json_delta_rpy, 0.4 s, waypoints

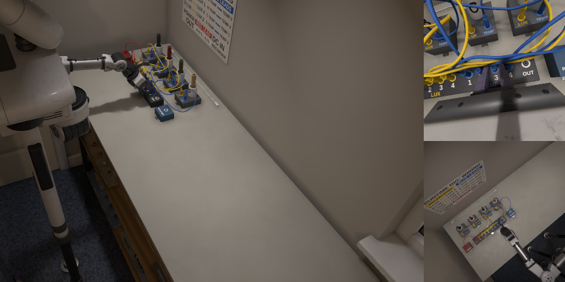R 687 378 904, 64 0 -77, 1 -100 1, 21. Base. Camera 81 -1036 2047, 42 59 -69, 86 -50 10

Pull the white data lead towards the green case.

{"arm": {"position": {"x": -47.4, "y": -10.8, "z": 84.9}, "rotation": {"roll": 0.7, "pitch": 1.2, "yaw": -2.8}}}
